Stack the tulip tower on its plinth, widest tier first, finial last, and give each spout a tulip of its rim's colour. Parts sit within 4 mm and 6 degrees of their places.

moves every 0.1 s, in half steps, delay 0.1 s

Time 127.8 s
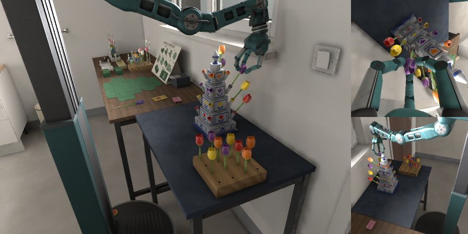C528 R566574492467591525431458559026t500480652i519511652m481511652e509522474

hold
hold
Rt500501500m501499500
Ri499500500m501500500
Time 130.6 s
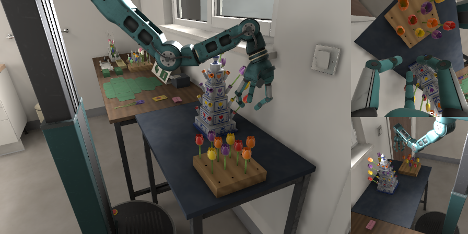C528 R558593431489599511430484570039t500472652i524514652m476514652e488550448

R476556411488506488500
R475556417488506488500
R478550427489506490500
R484536449491504492500
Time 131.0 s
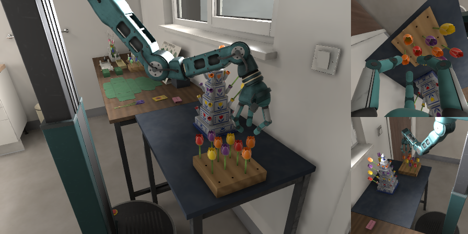C528 R553605411497600503433495574039t500472652i524514652m476514652e480555443

R491524470
R496512487
R498502498498500500500
hold
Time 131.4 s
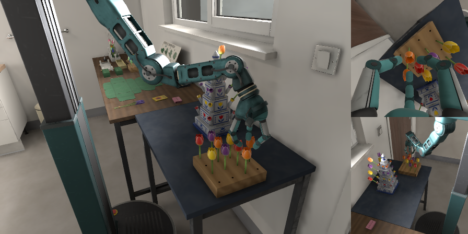C528 R551610405500600501434499575039t500472652i524514652m476514652e478556442

hold
hold
R502502500
R502510502
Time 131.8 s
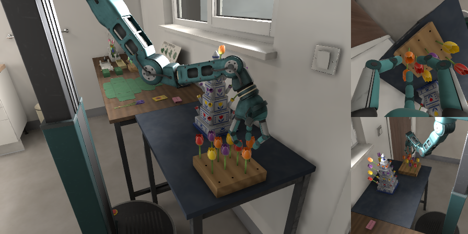C528 R551610405500600500434500575039t500472652i524514652m476514652e478556442

R500522502
R498530502
R500532500t500502500i498499500m502499500
R500528500t500505500i496498500m504498500
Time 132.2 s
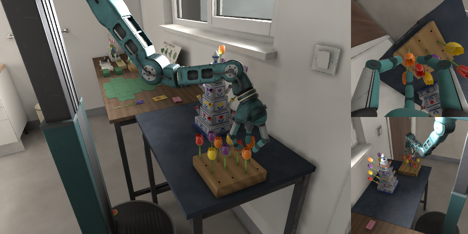C528 R551615406499600500434500575039t500472652i524514652m476514652e478556442

R500522500
Rt500505500i496498500m504498500
R500502500t500505500i496498500m504498500
Ri496498500m504498500
